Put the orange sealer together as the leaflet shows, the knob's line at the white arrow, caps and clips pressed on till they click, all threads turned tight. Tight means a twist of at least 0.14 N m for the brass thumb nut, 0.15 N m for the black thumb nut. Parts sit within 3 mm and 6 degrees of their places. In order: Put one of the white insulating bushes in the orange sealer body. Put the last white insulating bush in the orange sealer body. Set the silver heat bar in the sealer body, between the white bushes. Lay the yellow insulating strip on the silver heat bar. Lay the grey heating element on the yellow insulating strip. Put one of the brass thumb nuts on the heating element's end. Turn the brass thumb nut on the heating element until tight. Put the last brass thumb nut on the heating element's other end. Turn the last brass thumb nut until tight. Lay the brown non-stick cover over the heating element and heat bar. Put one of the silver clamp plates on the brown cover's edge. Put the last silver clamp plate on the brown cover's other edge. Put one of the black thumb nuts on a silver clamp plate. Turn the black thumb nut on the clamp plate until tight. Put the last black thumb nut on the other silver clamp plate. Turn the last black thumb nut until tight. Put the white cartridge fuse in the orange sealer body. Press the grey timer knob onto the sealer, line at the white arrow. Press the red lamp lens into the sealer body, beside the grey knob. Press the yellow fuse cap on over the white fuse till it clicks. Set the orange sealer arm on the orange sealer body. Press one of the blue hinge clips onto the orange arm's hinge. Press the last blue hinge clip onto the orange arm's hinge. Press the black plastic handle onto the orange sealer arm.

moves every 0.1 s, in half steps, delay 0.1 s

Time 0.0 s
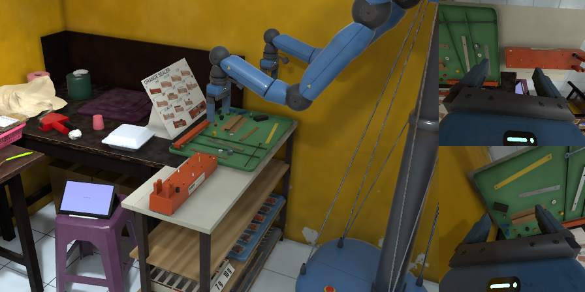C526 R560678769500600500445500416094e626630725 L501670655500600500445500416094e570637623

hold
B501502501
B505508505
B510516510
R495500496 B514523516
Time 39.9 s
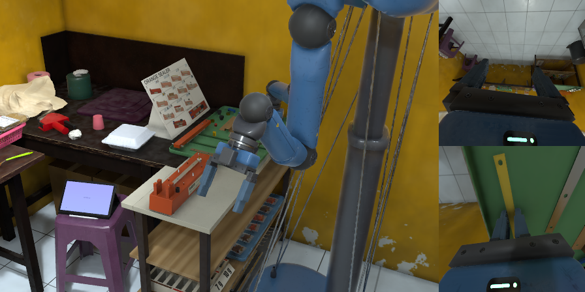C526 R565731746500600500405500530015e580647672 L501646471465583456578500438094e559650544

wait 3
R497482495
R490462486
R470456461500502500500
R450462434
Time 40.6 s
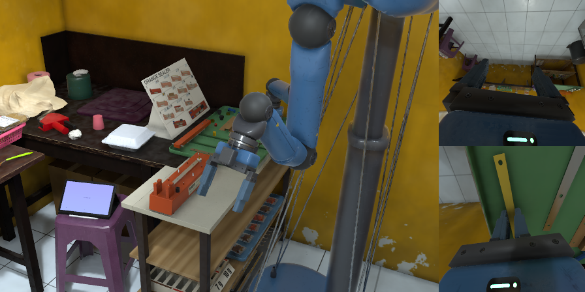C526 R564727744500600500405500530015e581648669 L501646472465582456578500438094e559650544

R438468417500502500500
R436474412500504500500
R436478412
R433480414
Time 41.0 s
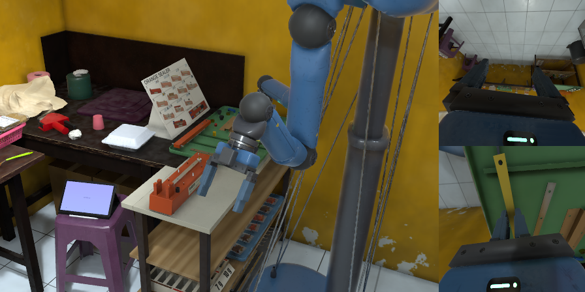C526 R551719728500600500405500532015e582650655 L501646471465583456578500438094e559650544

R433482414497502501500
R435484414499504502500
R434484412
R432484411498502499500
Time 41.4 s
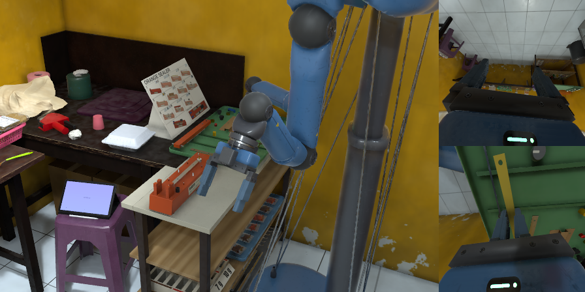C526 R537715709500600501406500534015e586650646 L501646471465582456578500438094e559650544

R434486412498504499500
R434486412
R434486412499502502500
R433486414497502501500
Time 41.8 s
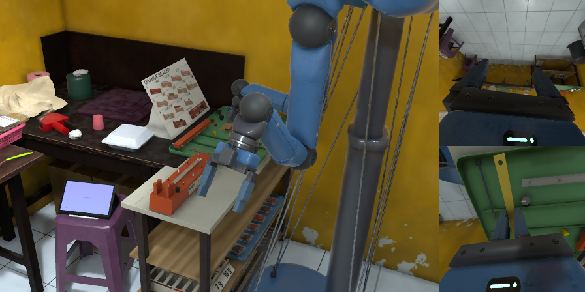C526 R522712690501600501406501535015e588650645 L501646471465583456578500438094e559650544

R431486413497504501500
R432488411
R432488411
R432488411497502501500
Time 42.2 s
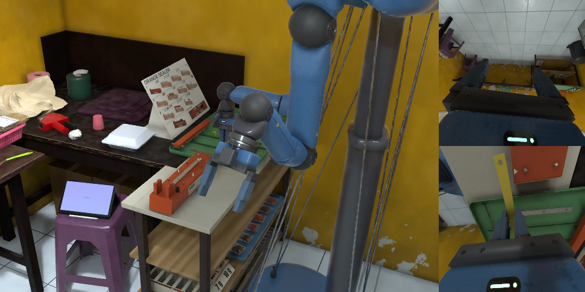C526 R507709671501600501407500537015e584650648 L501646471465583456578500438094e559650544

R434490412497504501500
R434490412
R432490411500502500500
R432490411500504500500
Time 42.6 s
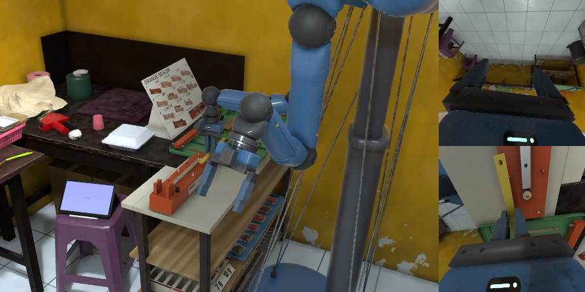C526 R493707651500600500408500539015e572649648 L501646471465583456578500438094e559650544

R432490411
R433492414497502501500
R443494423497502501500
R454496435
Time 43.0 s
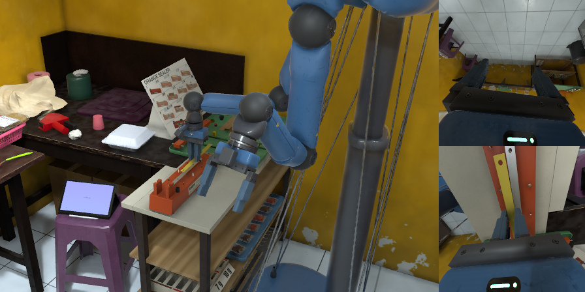C526 R478706632501600501409500541015e557645643 L501646471465583456578500438094e559650544

R465500453499502502500
R476504469
R490508486
R497508497
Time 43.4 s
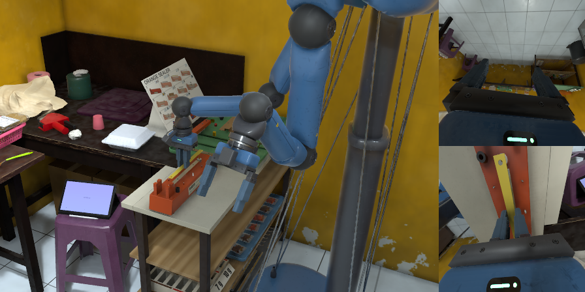C526 R470706621500600500409500542015e547641638 L501646471465583456578500438094e559650544

R500510500
R500508500
R502506501
R500504500
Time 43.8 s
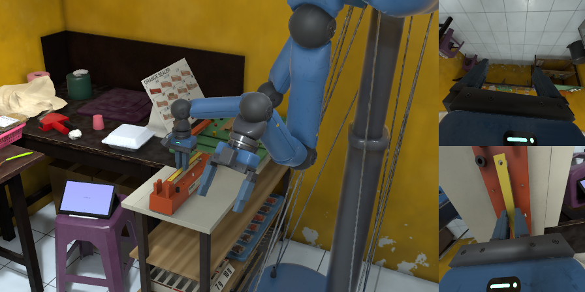C526 R469708620500600500409500542015e547641638 L501646471465583456578500438094e559650544

hold
R500500500
hold
hold
R500500500
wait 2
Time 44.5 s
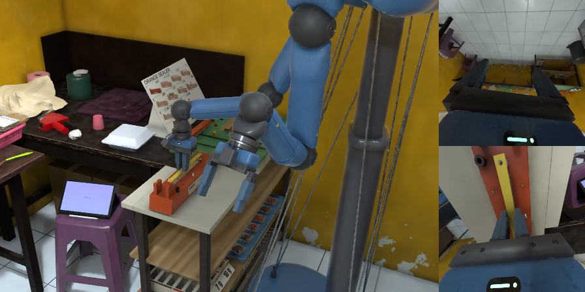C526 R469709620500600500409500542015e547641638 L501646471465583456578500438094e559650544

R500506500
R500510500
R500510500
R500510500
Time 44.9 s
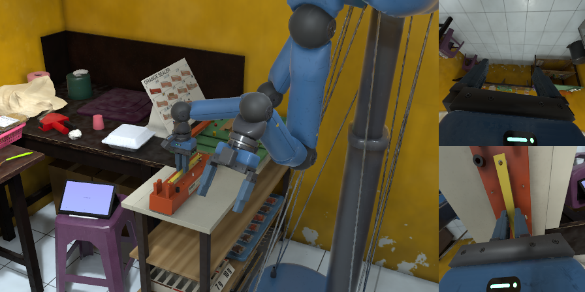C526 R469710620500600500409500542015e546641638 L501646471465583456578500438094e559650544

R500508500
R500508500
R502510501
R502512501
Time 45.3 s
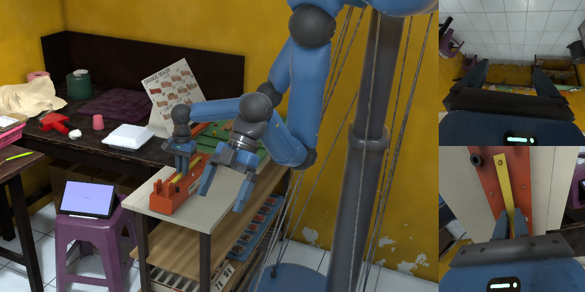C526 R469712620500600500409500542015e546641638 L501646471465583456578500438094e559650544

hold
hold
R500500500
hold
hold
R500500500500500500507
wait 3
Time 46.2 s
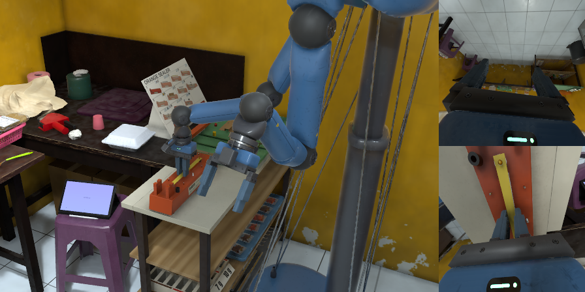C526 R469714620500600500409500542015e546641638 L501646471465583456578500438094e559650544

hold
hold
hold
hold
R500482500
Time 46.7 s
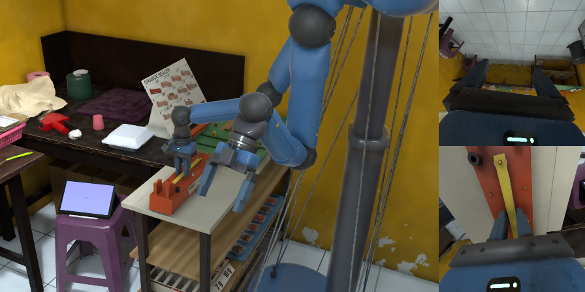C526 R469714620500600500409500542022e546641638 L501646471465583456578500438094e559650544

R500468500
R500468500
R502478501
R502488501
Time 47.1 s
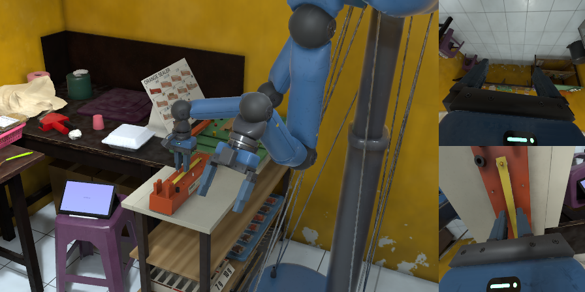C526 R469708620500600500409500542022e547641638 L501646471465583456578500438094e559650544

hold
hold
B500499500
B498492500
B496481500
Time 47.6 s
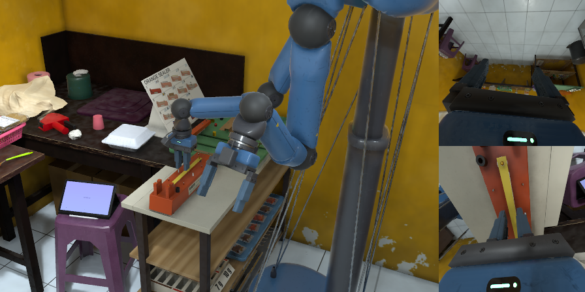C526 R469707621500600500409500542022e547641638 L501646472465583456578500438094e559650544

B494469500
B492460500
B491455500
B492456500
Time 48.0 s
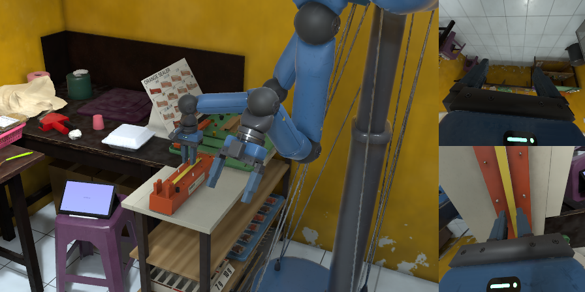C526 R476707634500600500409500542022e553641650 L508646485465583456578500438094e565650555

B493463501
B495473501
B497485500
hold
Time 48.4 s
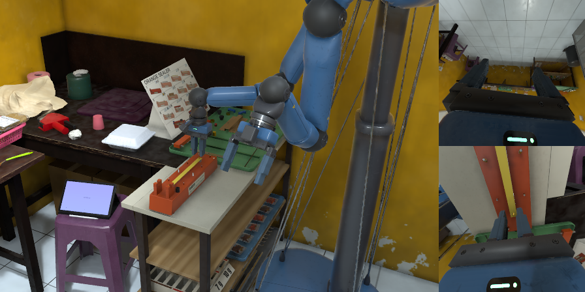C526 R483707649500600500409500542022e560641665 L515645500464582455578500438094e572650571

hold
hold
hold
R501500504
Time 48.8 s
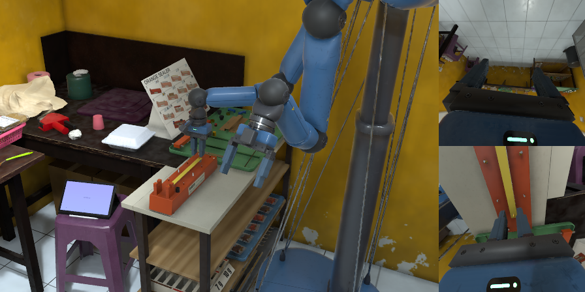C526 R482707648500600500409500542022e560641666 L514646498465583456578500438094e573650572

hold
hold
hold
hold
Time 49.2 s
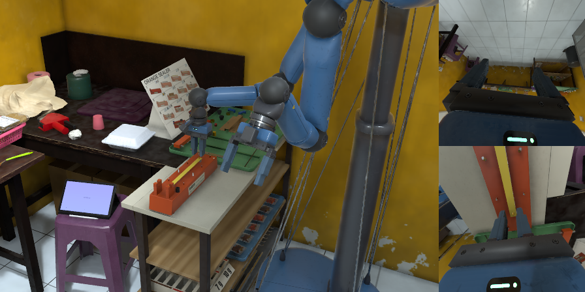C526 R483707649500600500409500542022e560641666 L515645500465582456578500438094e573650572

R523500514
R549498530503500499514
R569498545503498499500
R582498553
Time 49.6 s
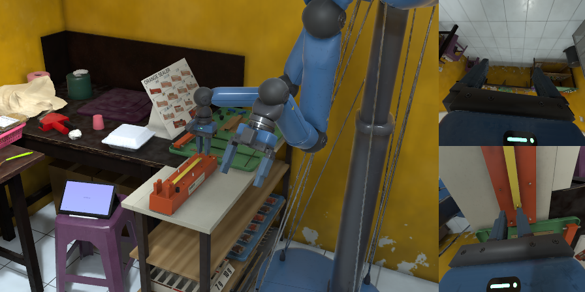C526 R489707652500600501409500542022e566644668 L514646499465583456578500438094e573650572

R587500555503498499500
R586500553504498499500
R586500553505498497500
R587500555
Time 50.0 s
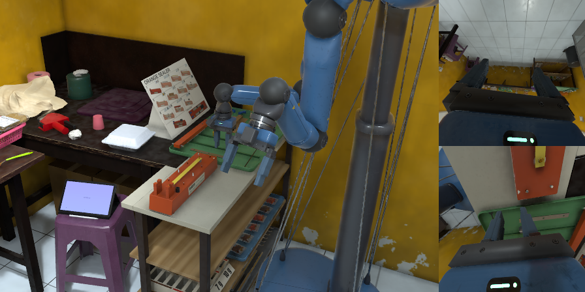C526 R509707665500600503408499540036e585649673 L515646499465583456578500438094e573650572

R587500555503498497500
R584500552
R573500547503498499500
R559500538
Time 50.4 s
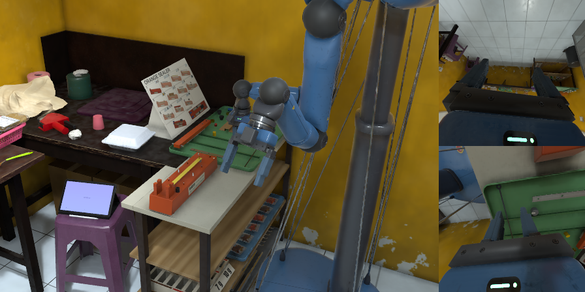C526 R527707676502600504408500539036e604650675 L515646499465583456578500438094e573650572

R543500529503500499500
R528500517
R514504509503500499500
R505508504
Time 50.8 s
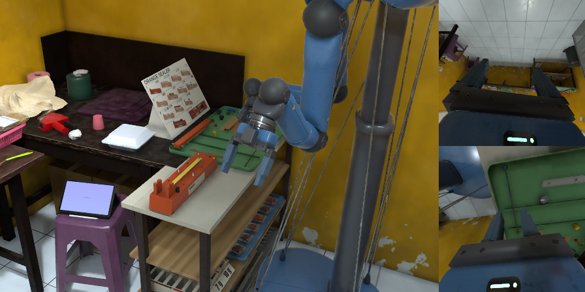C526 R536707682502600506408500538036e614649674 L515646499465583456578500438094e573650572

R500510500
R500508500
R500504500
R500504500
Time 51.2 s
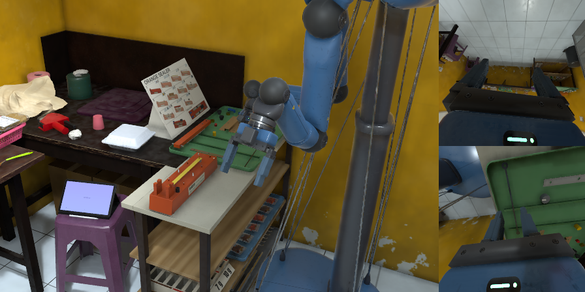C526 R536709682502600506408500539036e615649674 L515646499465583456578500438094e573650572

hold
hold
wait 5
R502528501497500501480
R503556503493500502500
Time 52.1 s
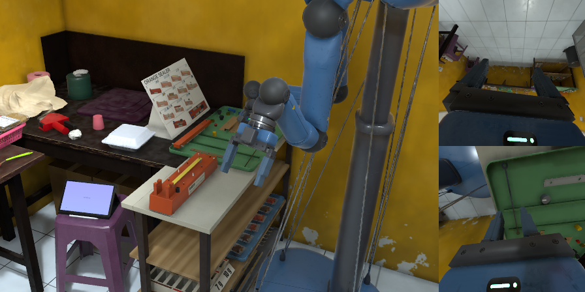C526 R536709682502600506408500539036e615649674 L515646499465583456578500438094e573650572

R503568505493500502500
R501568504492498504500
R501554503
R499536502
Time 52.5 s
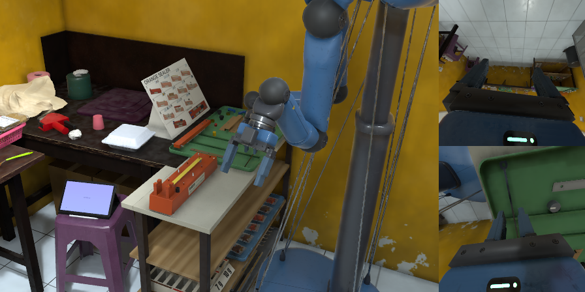C526 R537723683501600501408501538021e614649673 L515646499465583456578500438094e573650572

R500522500
R500512500
R500506500
hold
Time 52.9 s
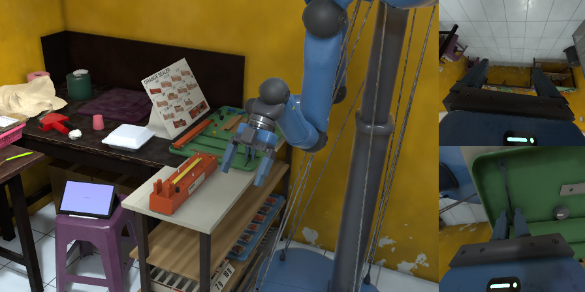C526 R537729683500600500407500538016e613649673 L515646499465583456578500438094e573650572

hold
hold
R500502500
R500502500500500500484
R500502500
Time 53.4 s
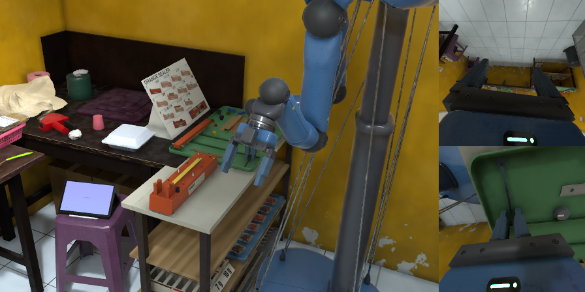C526 R536730683500600500407500538016e613649673 L515646499465583456578500438094e573650572

hold
hold
hold
hold
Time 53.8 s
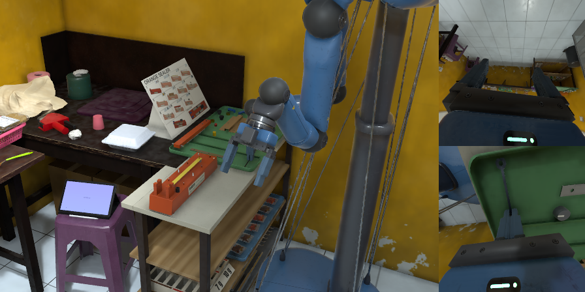C526 R536730683500600500407500538003e613649673 L515646499465583456578500438094e573650572

R502500501497500501500
R500498500488500505500
R500496500479500508500
R500496500471500512500
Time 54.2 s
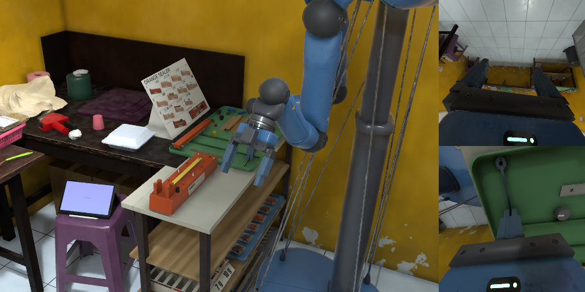C526 R536730683498600494407500538003e613649673 L515646499465583456578500438094e573650572

R500498500471500512500
R500502500492500504500
R500506500517500493500
R500504500527500488500
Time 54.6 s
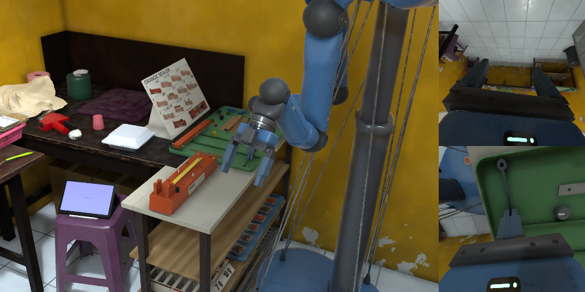C526 R537730683494599484407500538003e614649670 L515646499465583456578500438094e573650572

R500502500526500490500
R500502500516500495500
R500502500
R500500500493500502500
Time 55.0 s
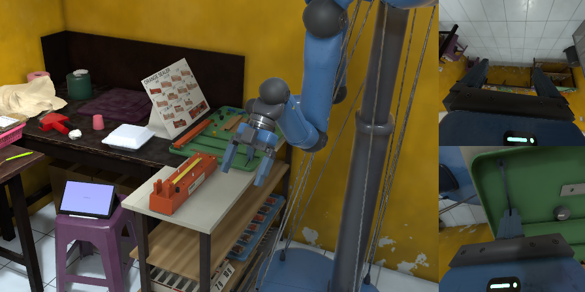C526 R537730683499600499407500538003e613649673 L515646499465582456578500438094e573650572

R500498500481500507500
R500496500471500512500
R499496502470500514500
R500500500492500504500
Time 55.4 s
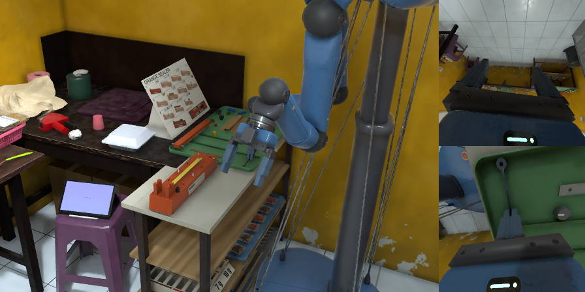C526 R536729683493598484407500538003e614649671 L515646499465583456578500438094e573650572

R501504498517500493500
R500504500527500488500
R500502500526500490500
R500502500516500495500
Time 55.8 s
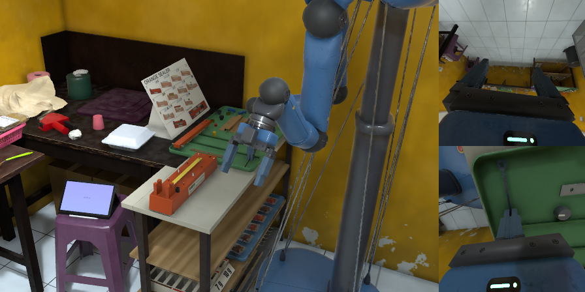C526 R537730683498600495407500538003e614649672 L515646499465583456578500438094e573650572

R500502500
R500498500
R500494500
R500488500
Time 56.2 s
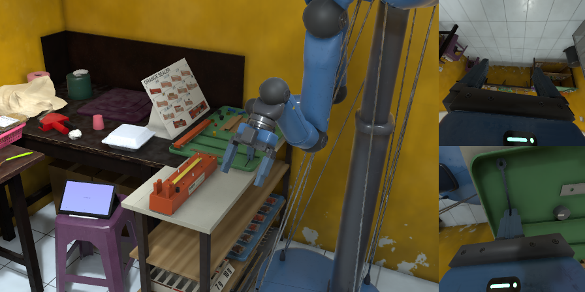C526 R537729683500600500407500538003e613649673 L515646499465583456578500438094e573650572

R500486500
hold
R500496500
hold
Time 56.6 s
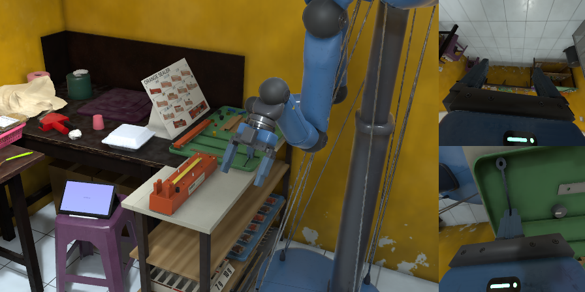C526 R537727683500600500407500538003e614649673 L515646499465583456578500438094e573650572

hold
hold
R498478499
R494454494
R476440476
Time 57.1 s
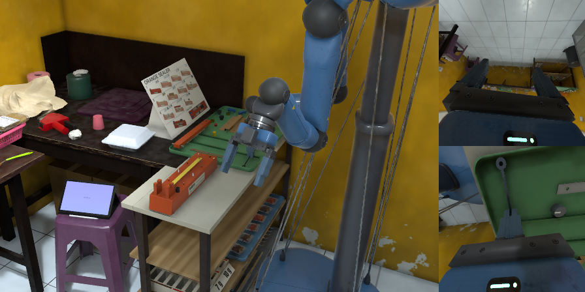C526 R536725683500600500407500538003e614649673 L515646499465583456578500438094e573650572

R455438456501502498500
R437446442
R427458433498502499500
R422466429
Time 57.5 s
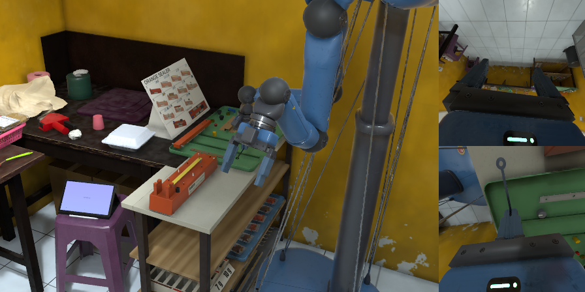C526 R527712674500600500408500539003e607650675 L515646499465582456578500438094e573650572

R422472429
R423476427497500501500
R423480427497502501500
R423482427497502501500
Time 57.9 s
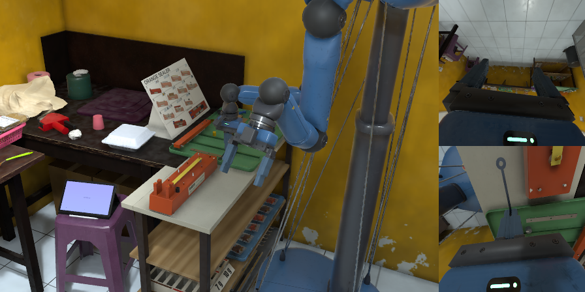C526 R510706658500600500408500539003e589650673 L515646499465583456578500438094e573650572

R421484426
R421486426497502501500
R421488426
R421492426
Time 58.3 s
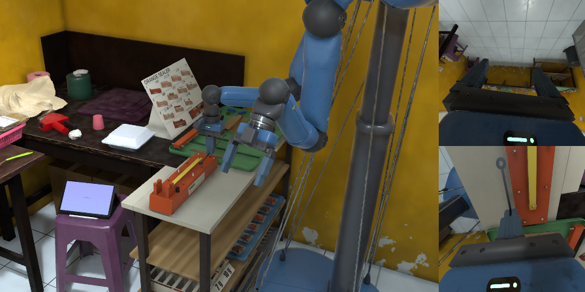C526 R492703642500600498409500541003e569645666 L515646499465583456578500438094e573650572

R424494428
R432496436
R443498448497502501500
R458502461
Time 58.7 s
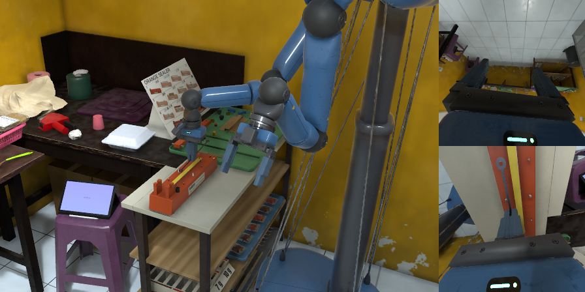C526 R476702626500600498409501541003e550634656 L515646499465583456578500438094e573650572

R474506475
R488504490499500502500
R496500499
hold
